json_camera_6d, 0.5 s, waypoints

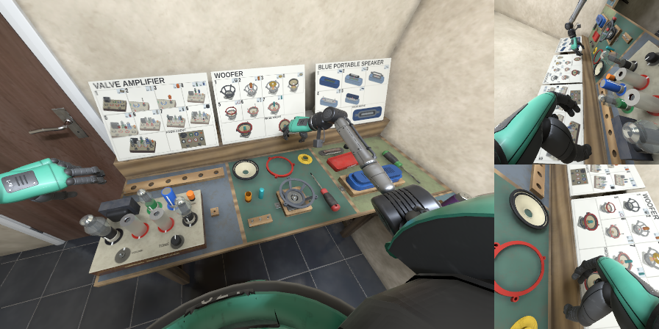R 213 -118 749, 12 33 94, -91 -34 24, 46, tips 15 17 124, 24 77 126, 6 77 126, -10 41 66, -21 39 59. L -424 58 434, -7 18 98, -84 51 -15, 60, tips 15 -9 125, 23 -84 125, 7 -84 125, -10 -40 66, -21 -38 59. Base. Head -14 46. Camera 602, 1 -68 -74
{"right": {"position": [0.213, -0.118, 0.749], "rotation": [-0.398, 0.880, -0.258, -0.909, -0.340, 0.241], "gripper": 0.046, "thumb": [0.015, 0.017, 0.124], "index": [0.024, 0.077, 0.126], "middle": [0.006, 0.077, 0.126], "ring": [-0.010, 0.041, 0.066], "little": [-0.021, 0.039, 0.059]}, "left": {"position": [-0.424, 0.058, 0.434], "rotation": [0.532, 0.838, -0.120, -0.844, 0.514, -0.154], "gripper": 0.060, "thumb": [0.015, -0.009, 0.125], "index": [0.023, -0.084, 0.125], "middle": [0.007, -0.084, 0.125], "ring": [-0.010, -0.040, 0.066], "little": [-0.021, -0.038, 0.059]}, "base": [0.000, 0.000, 0.000], "head": [-0.249, 0.800]}

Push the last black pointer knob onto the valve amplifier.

{"right": {"position": [0.213, -0.118, 0.749], "rotation": [-0.398, 0.880, -0.258, -0.909, -0.341, 0.240], "gripper": 0.046, "thumb": [0.015, 0.017, 0.124], "index": [0.024, 0.078, 0.126], "middle": [0.006, 0.078, 0.126], "ring": [-0.010, 0.041, 0.066], "little": [-0.021, 0.039, 0.059]}, "left": {"position": [-0.424, 0.058, 0.433], "rotation": [0.532, 0.838, -0.120, -0.844, 0.514, -0.154], "gripper": 0.060, "thumb": [0.015, -0.009, 0.125], "index": [0.024, -0.084, 0.125], "middle": [0.006, -0.084, 0.125], "ring": [-0.010, -0.040, 0.066], "little": [-0.021, -0.039, 0.059]}, "base": [0.000, -0.132, -0.002], "head": [-0.250, 0.798]}
